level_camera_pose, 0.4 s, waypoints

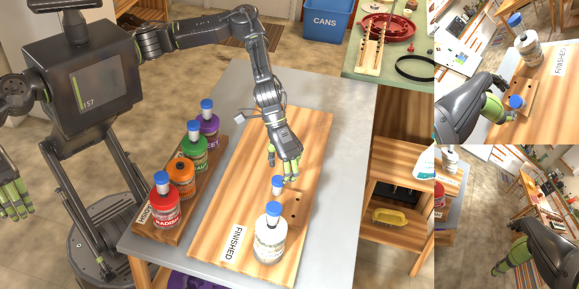R -445 710 609, 0 100 0, 65 0 -76, 96, tips 15 -12 123, 21 106 124, 4 106 125, -13 107 122, -28 104 102. L 174 862 825, 0 100 0, -51 0 86, 54, tips 15 -12 124, 23 -81 125, 6 -81 126, -10 -40 66, -21 -39 60. Base. Camera 991, 0 68 74, 100 0 0
R389678402500600500565500424096t500500500i500500500m500500500r500500500l500500500 L543716456500600500449500586054t500500500i500500500m500500500r500500500l500500500 B500500500

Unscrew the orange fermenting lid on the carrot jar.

R389677402 L543716456500600500449500586096t500524499i498476499m498476500r496446556l495460547
